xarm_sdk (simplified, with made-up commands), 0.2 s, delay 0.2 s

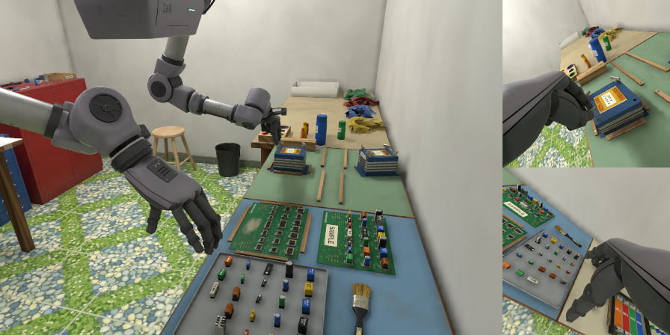R 219 -350 1000, 0 0 -100, 100 0 0, 96, tips 15 -12 123, 26 105 124, 5 106 125, -16 106 122, -40 102 103. L 231 407 909, 13 13 -98, 0 -99 -13, 0, tips 16 -40 123, 21 -54 125, 5 -51 124, -12 -43 55, -28 -40 51. Base. Camera 456 -765 1316, -25 88 -40, 97 26 -2
right.set_servo_cartesian([218.9, -350.0, 999.7, -179.9, 0.2, 89.7])
right.set_gripper_position(850)
right.move_thumb(15.0, -12.1, 123.1)
right.move_index(25.9, 105.4, 124.4)
right.move_middle(5.0, 106.3, 125.3)
right.move_ring(-16.1, 106.2, 121.7)
right.move_little(-39.7, 102.0, 103.2)
left.set_servo_cartesian([231.1, 407.2, 909.2, -172.6, -7.6, -0.7])
left.set_gripper_position(0)
left.move_thumb(15.8, -40.0, 122.9)
left.move_index(21.0, -53.8, 125.1)
left.move_middle(5.0, -50.7, 124.4)
left.move_ring(-11.8, -42.8, 55.4)
left.move_little(-27.7, -39.7, 50.7)
base.move(0.0, 0.0, 0.0)

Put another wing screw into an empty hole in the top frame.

right.set_servo_cartesian([218.9, -350.6, 999.7, -179.9, 0.2, 89.8])
right.move_thumb(15.0, -12.0, 123.1)
left.set_servo_cartesian([230.7, 407.6, 905.5, -173.0, -8.0, -0.6])
left.move_thumb(18.8, -68.0, 108.9)
left.move_index(19.9, -38.0, 117.9)
left.move_middle(5.0, -36.6, 116.3)
left.move_ring(-11.6, -42.0, 56.0)
left.move_little(-27.7, -40.7, 50.7)
base.move(0.0, 0.1, 0.0)
